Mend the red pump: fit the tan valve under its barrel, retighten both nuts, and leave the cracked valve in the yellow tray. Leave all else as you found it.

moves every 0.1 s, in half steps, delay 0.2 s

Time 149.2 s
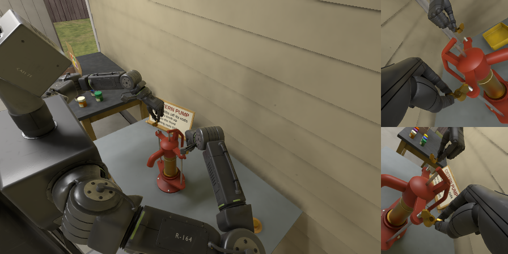C541 R508643382495599513469486594000t512532604i514544605m506538553r491536547l482535543e528620285 L471643426513599494409514539000t512469604i514458605m506463553r492466548l482466544e375619453

R551556456500516500500 L469558557500484500500t504490497m500499499r499499499l500499499
R533588472498516499500 L481590536502484501500
R517614485498518499500 L489616520502484501500
R505632494498518499500 L493632505502482501500
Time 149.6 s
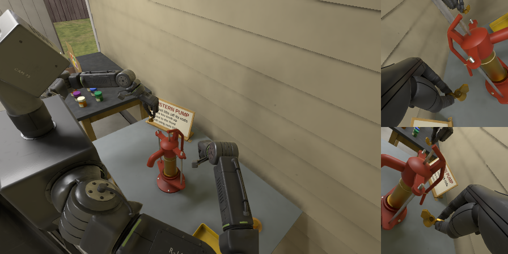C541 R519651373496599514479486597000t512532604i514544605m506538553r491536547l482535543e525619271 L464652439514599495406514530000t512470604i514458605m506462553r491465547l482465543e363616450

R500640497501520498500 L496638499500482500500
R497642497501518498500 L497640497501482498500
R495642496501518498500 L498642496501484498500
R497642497500518500500 L498642496503482500500e515558481
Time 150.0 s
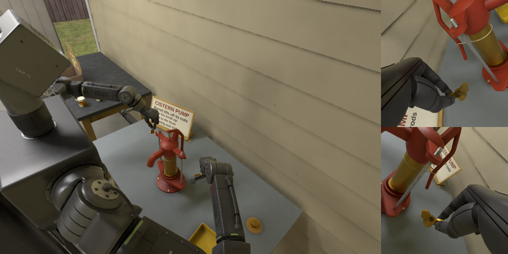C541 R521671372498599514489486598000t512532604i514544605m506538553r491536547l482535543e522625269 L464671440513599496403514521000t513470604i514458605m506462552r491465547l482465543e362621449

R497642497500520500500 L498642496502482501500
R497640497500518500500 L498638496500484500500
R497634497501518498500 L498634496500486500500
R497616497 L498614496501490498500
